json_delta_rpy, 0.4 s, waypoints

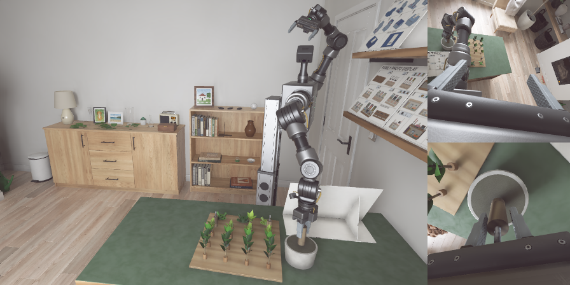R 200 -751 939, 0 0 -100, 47 88 0, 40. L 30 -176 1772, -32 -74 -59, -93 13 35, 110. Base. Camera 248 -1785 1627, -39 87 -29, 91 41 1

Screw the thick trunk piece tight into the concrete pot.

{"right": {"position": {"x": -1.3, "y": 0.4, "z": 0.4}, "rotation": {"roll": 0.1, "pitch": 0.2, "yaw": 57.0}}, "left": {"position": {"x": -0.1, "y": 0.2, "z": 0.0}}, "base": {"forward": -0.1, "left": 0.0, "turn_left": 0.0}}
